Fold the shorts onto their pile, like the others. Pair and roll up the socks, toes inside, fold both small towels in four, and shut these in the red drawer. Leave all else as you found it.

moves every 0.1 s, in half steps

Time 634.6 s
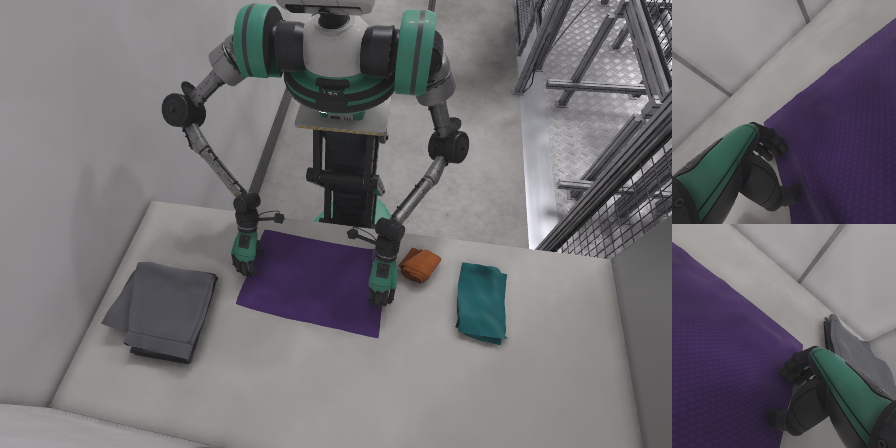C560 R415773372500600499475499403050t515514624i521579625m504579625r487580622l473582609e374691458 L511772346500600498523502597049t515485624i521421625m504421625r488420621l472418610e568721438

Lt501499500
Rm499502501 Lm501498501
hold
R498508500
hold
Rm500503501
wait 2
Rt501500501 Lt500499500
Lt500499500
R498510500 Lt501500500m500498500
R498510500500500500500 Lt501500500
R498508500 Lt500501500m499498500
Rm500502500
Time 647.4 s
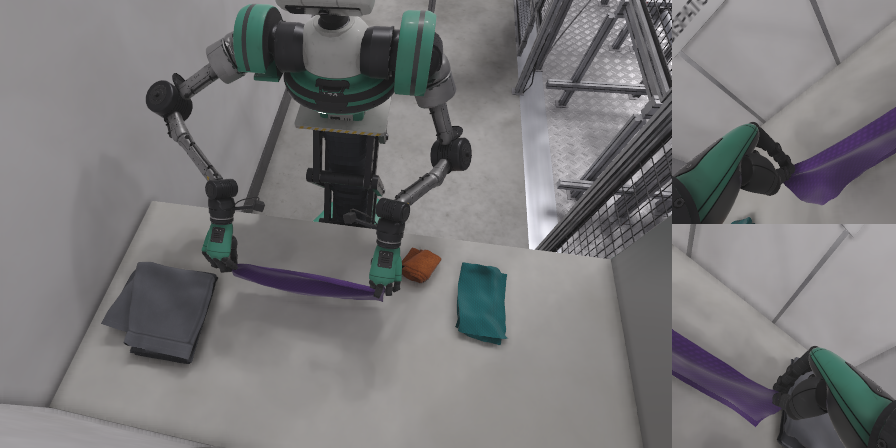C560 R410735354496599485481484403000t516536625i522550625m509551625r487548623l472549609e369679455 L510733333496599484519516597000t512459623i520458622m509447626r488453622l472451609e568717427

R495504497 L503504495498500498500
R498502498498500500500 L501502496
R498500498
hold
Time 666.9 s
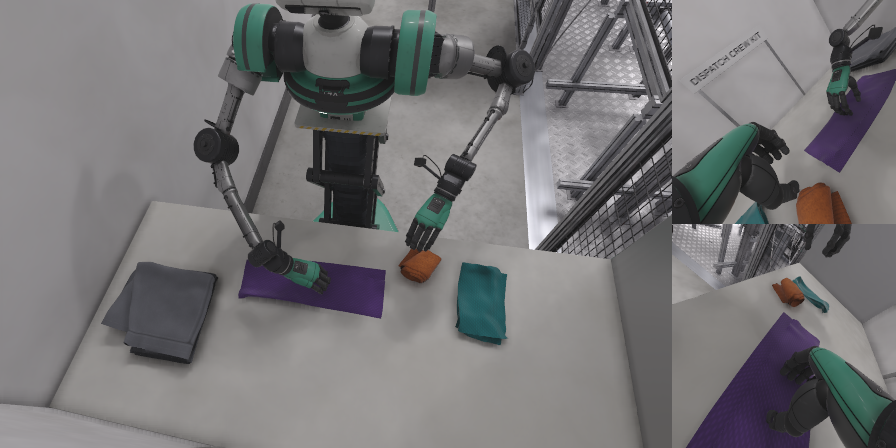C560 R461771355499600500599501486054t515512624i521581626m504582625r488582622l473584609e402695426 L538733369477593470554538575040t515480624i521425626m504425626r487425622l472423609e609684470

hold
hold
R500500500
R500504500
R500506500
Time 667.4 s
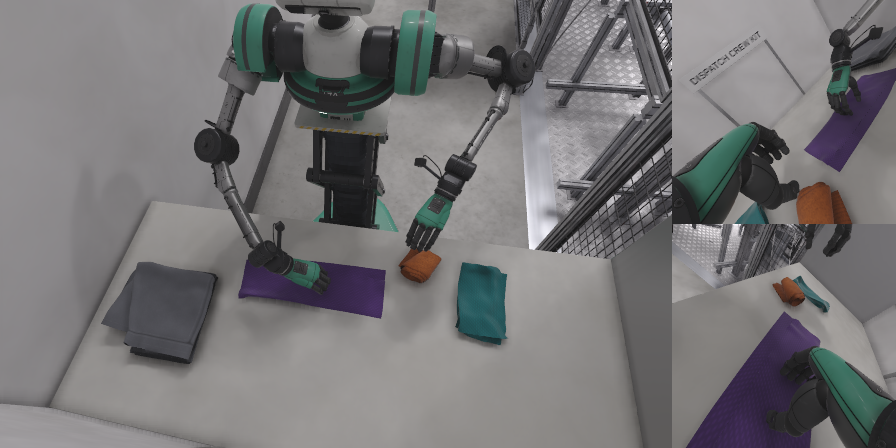C560 R461771355499600500599501486054t515512624i521581626m504582625r488582622l473584609e403695426 L538734369477593470554538575040t515480624i521425626m504425626r487425622l472423609e609684470

R500508500
R500508500
R498508500
R498508500
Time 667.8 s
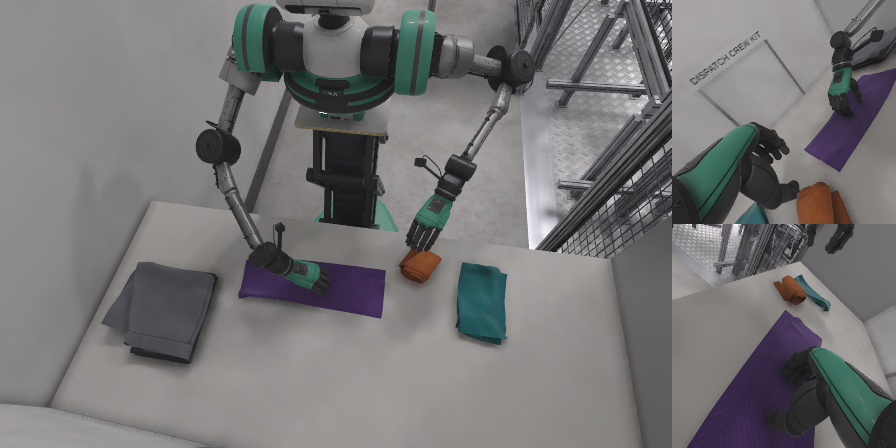C560 R460773355499600500599501486054t515512624i521581626m504582625r488582622l473584609e403696426 L538734369477593470554538575040t515480624i521425626m504425626r487425622l472423609e609684470

R500508500
R500508500
R500508500500500500500
Rm501500500
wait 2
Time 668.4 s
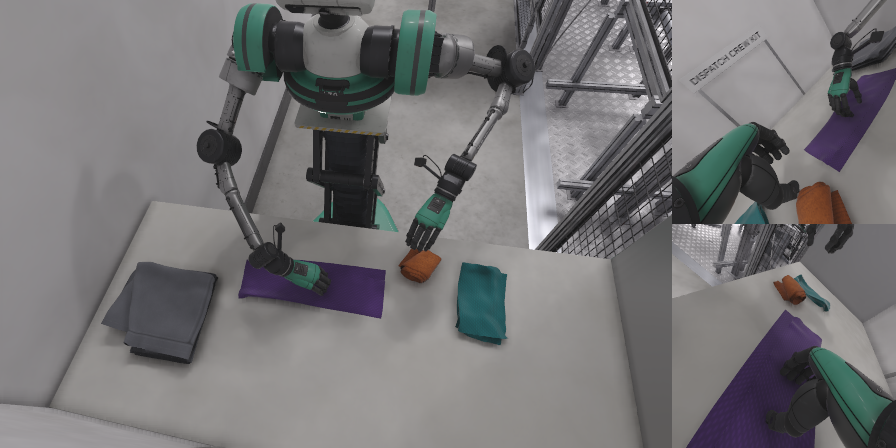C560 R461773355500600500599500486054t516512624i521581625m504581625r488582622l473584609e404696426 L538734369477593470554538575040t515480624i521425626m504425626r487425622l472423609e609684470

Rt499506500i500495500m500495500r500495500l500494500
hold
Ri500495500r500495500l500495500
Rt500505500i500495500m500496500r500495500l500495500
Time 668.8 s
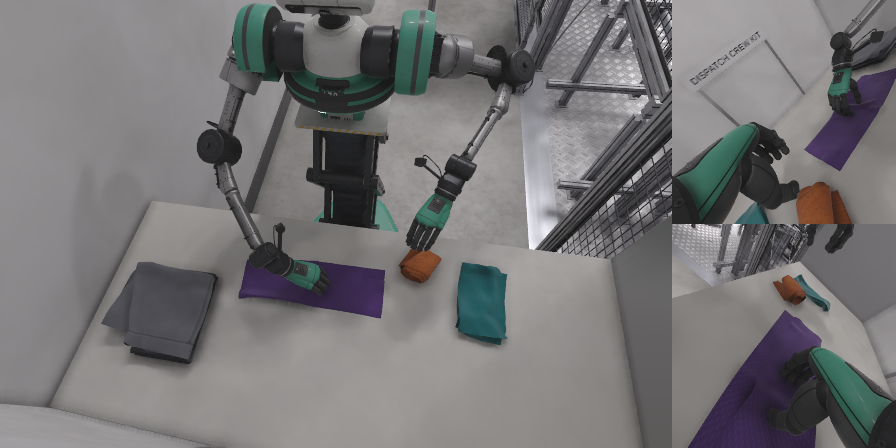C560 R461773355500600500599500486047t515515624i521577626m504577625r488577622l472578609e404696426 L538734369477593470554538575040t515480624i521425626m504425626r487425622l472423609e609684470

Ri500495500m500496500r500495500l500494500
Rt500505500i500495500m500496500r500495500
Ri500495500m500496500r500495500l500495500
Rt500505500i500494500m500496500r500495500l500495500
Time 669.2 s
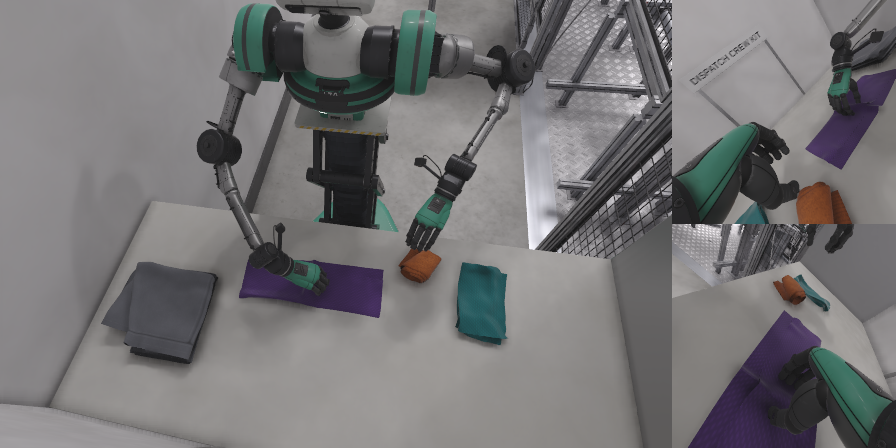C560 R461773355500600499599500486039t515518624i521572626m504572625r488570622l472571609e404696426 L538734369477593470554538575040t515480624i521425626m504425626r487425622l472423609e609684470

Rt500505500i500494500m500496500r500495500l500495500
Rt500505500i500494500m500496500r500495500l500495500
Rt500506500i500494500m500496500r500495500l500495500
Ri500494500m500496500r500495500l500495500
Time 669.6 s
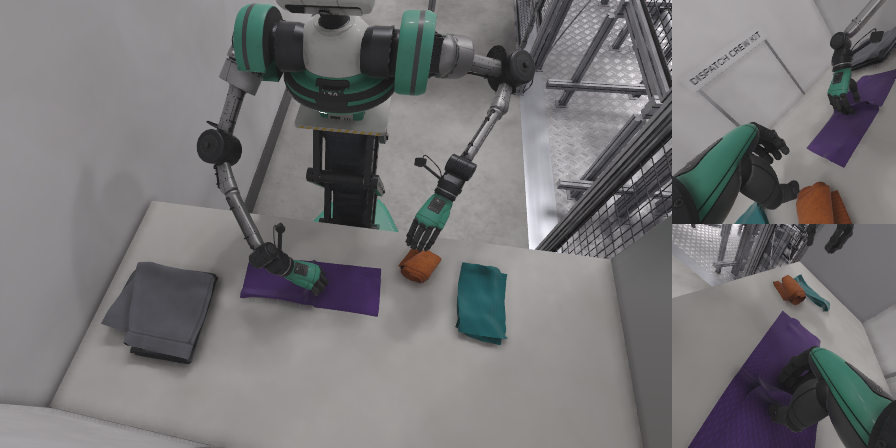C560 R461773355500600499599500486030t514522625i521566626m504567625r488564622l472564609e404696426 L538734369477593470554538575040t515480624i521425626m504425626r487425622l472423609e609684470

Rt501506500i500494500m500496501r500495500l500495500
Rt501506500i500493500m500496501r500495500l500495500
Rt501506500i500493500m500495500r500495500l500495500
Rt500507500i500493500m500494500r500495500l500495500
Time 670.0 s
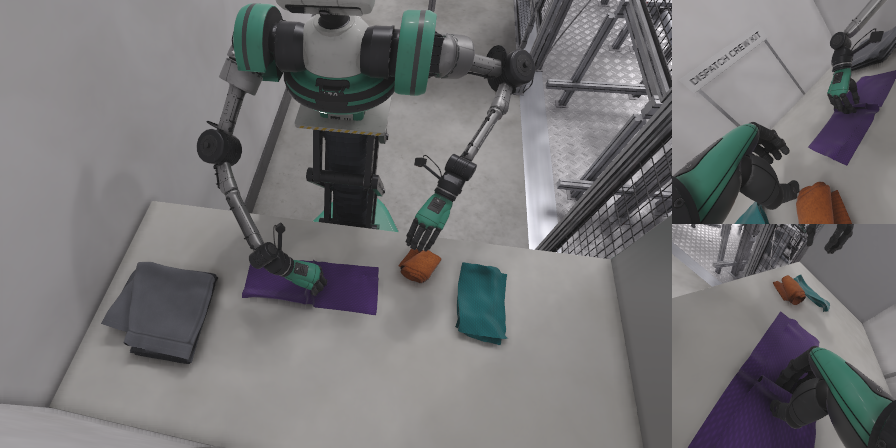C560 R461773355500600499599500486018t515527625i521559626m504561626r488557622l472558609e404696426 L538734369477593470554538575040t515480624i521425626m504425626r487425622l472423609e609684470

Rt500507500i500493500m500494500r500495500l500495500
Rt500507500i500492499m500495500r500494500l500495500
Rt500508499i500491498m500494499r500494500l501495500
R496508503t500508499i500495498m500494499r500494500l501495500
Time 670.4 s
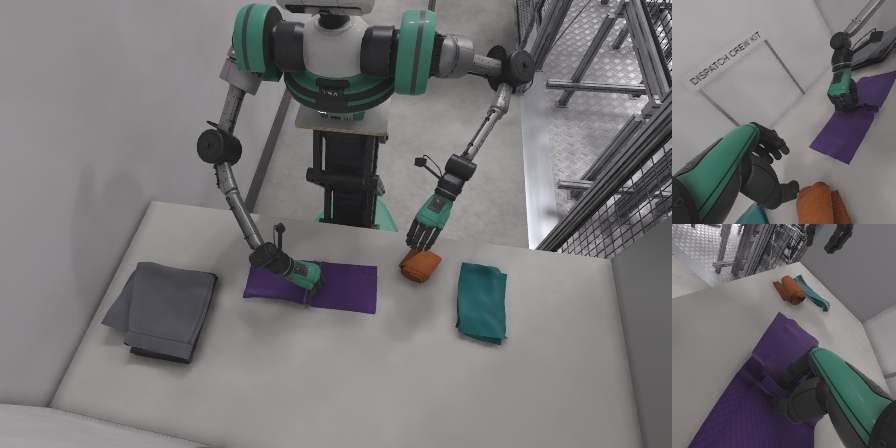C560 R461773355500600499599500486008t515531625i521552626m504555626r488551622l472552609e404696426 L538734369477593470554538575040t515480624i521425626m504425626r487425622l472423609e609684470

Rt500504499i500497499m500494500
R498508502m500494500
Rt501505499m500499499
Rt502520494i499491496m500496497
Rt504534487i498484493m500493496
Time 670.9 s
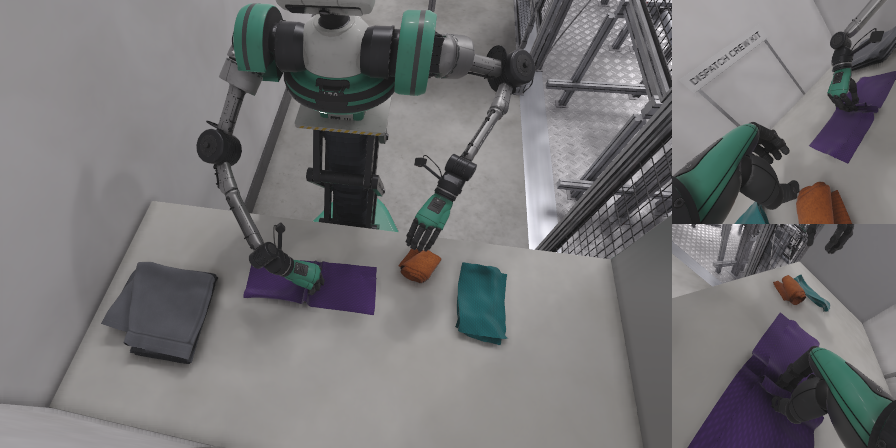C560 R461773355500600499599500486005t515532625i521552626m504552625r488548622l473549609e404696426 L538734369477593470554538575040t515480624i521425626m504425626r487425622l472423609e609684470

Rt506543478i498478489m501489494
R498508502t506540479
hold
hold
